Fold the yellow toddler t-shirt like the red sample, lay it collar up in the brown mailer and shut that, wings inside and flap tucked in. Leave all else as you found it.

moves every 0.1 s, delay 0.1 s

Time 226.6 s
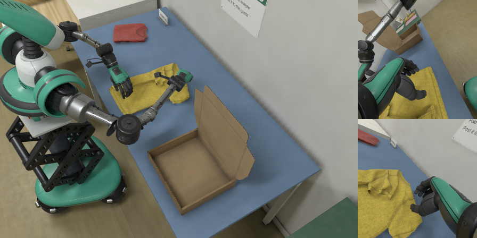C552 R512774525499595531541472587030t515524625i521569625m504570625r487570621l472572609e457729419 L436773508506599488438513577060t515491625i521415626m504416625r487415622l472413610e361743591

R509499474500504500500 L506499484500504500500 B500505520
R508500475500504500500 L506500485500504500500 B500505518
R507500477500503500500 L506499486500503500500 B500505516
R506500479500503501500 L505500487500503499500 B500504516
R506500481 L504500488500503499500 B500504515
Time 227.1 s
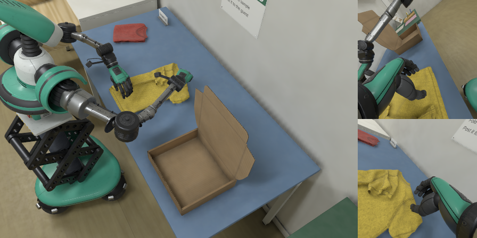C552 R512774525499595532541472587030t515524625i521569625m504570625r487570621l472572609e456727420 L436773508506599488438513577060t515491625i521415626m504416625r487415622l472413610e359743589

R506499482500502500500 L504500489499503500500 B500503513
R506500484500502500500 L504499491 B500503511
R505500486500502500500 L503499492500502500500 B500503510
R504500488499502500500 L502500493e506496497 B500503509
R503499491 L502500494 B500502507
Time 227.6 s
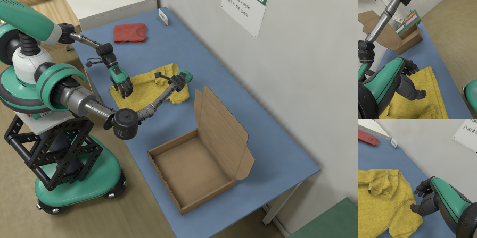C552 R512774525498595531540472587030t515524625i521569625m504570625r487570621l472572609e456724422 L436773508506599488438513577060t515491625i521415626m504416625r487415622l472413610e357743588

R502500493500501500500 L502499495500501500500 B500501505
R502500494 L502499496 B500501504
R501500496500501500500
hold
hold
